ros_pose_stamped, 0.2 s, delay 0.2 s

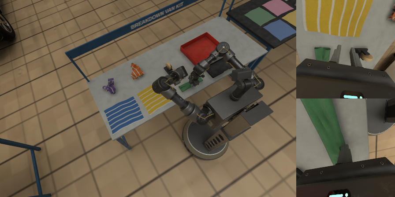R 426 17 29, 0 0 -100, -100 4 0, 0. L 514 207 146, 37 1 -93, 93 1 37, 28. Base. Camera -134 696 1407, 43 -15 -89, -48 -87 -9
right_pose: {position: {x: 0.4260, y: 0.0174, z: 0.0289}, orientation: {x: 0.694, y: -0.720, z: -0.002, w: 0.001}}
right_gripper: {position: 0.0000}
left_pose: {position: {x: 0.5144, y: 0.2068, z: 0.1456}, orientation: {x: 0.691, y: 0.697, z: 0.137, w: 0.133}}
left_gripper: {position: 0.0280}
base: {forward: 0.0000, left: 0.0000, turn_left: 0.000}

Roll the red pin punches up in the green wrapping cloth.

right_pose: {position: {x: 0.4258, y: 0.0173, z: 0.0292}, orientation: {x: 0.696, y: -0.718, z: -0.003, w: 0.001}}
right_gripper: {position: 0.0150}
left_pose: {position: {x: 0.5144, y: 0.2069, z: 0.1456}, orientation: {x: 0.691, y: 0.697, z: 0.137, w: 0.133}}
